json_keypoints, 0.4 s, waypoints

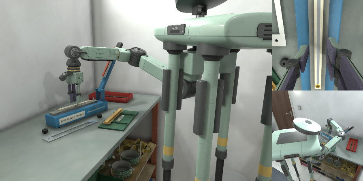R 482 500 106, 0 0 -100, 81 59 0, 30. Base. Camera -693 552 436, 92 -30 -24, -31 -95 1
{"arm": {"points": [481.5, 499.9, 225.5, 461.7, 485.2, 105.5, 502.0, 514.4, 105.5]}, "base": [0.0, 0.0, 0.000]}

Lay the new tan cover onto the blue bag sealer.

{"arm": {"points": [453.2, 428.1, 252.0, 432.9, 409.1, 132.0, 473.5, 447.8, 132.1]}, "base": [-0.1, 0.0, 0.000]}
